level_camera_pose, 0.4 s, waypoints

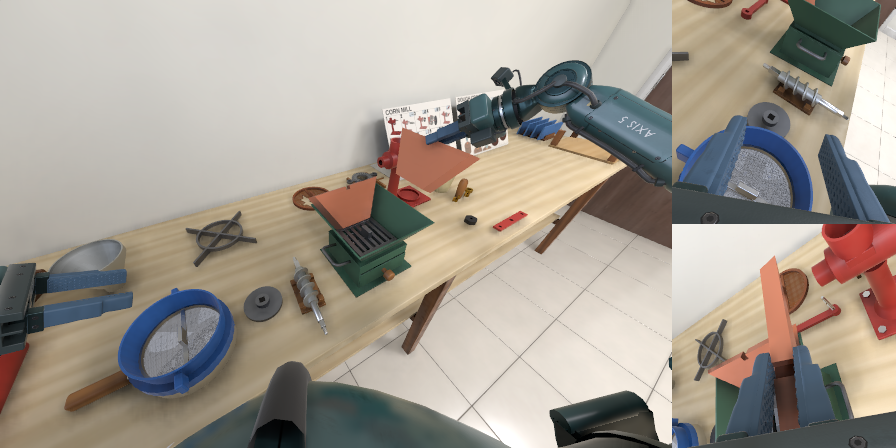R 225 184 515, -63 57 52, 77 45 45, 16. L -310 275 184, 65 50 57, 71 -14 -69, 56. Base. Head -10 40. Camera 497, 0 64 76, 100 0 0
R556546379437557552577545545016 L423569296565550557571486431056 B500500500 E500500

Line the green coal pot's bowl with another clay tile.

R549552378433556549575549545000 L423569296565550557572486431056
